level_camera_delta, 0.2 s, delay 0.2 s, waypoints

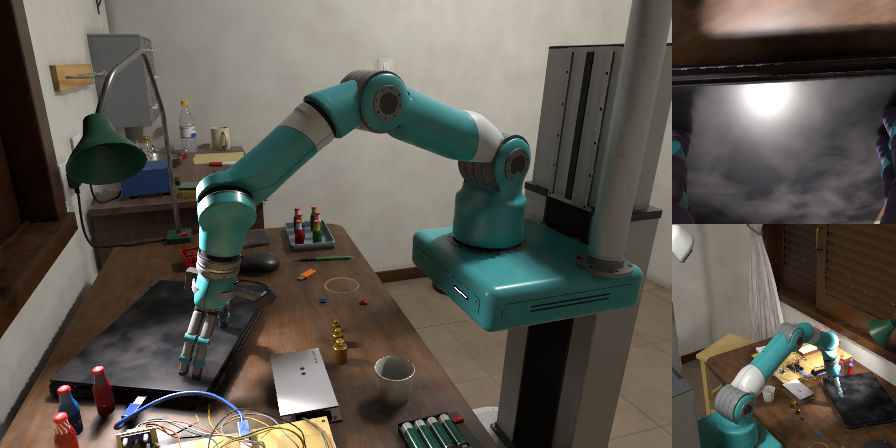R -199 407 618, -21 98 3, -15 0 -99, 106, tips 0 -63 122, 10 63 123, -10 62 123. Camera 448, 0 33 94, 100 1 0

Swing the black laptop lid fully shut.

R500504500500500500500i500500500
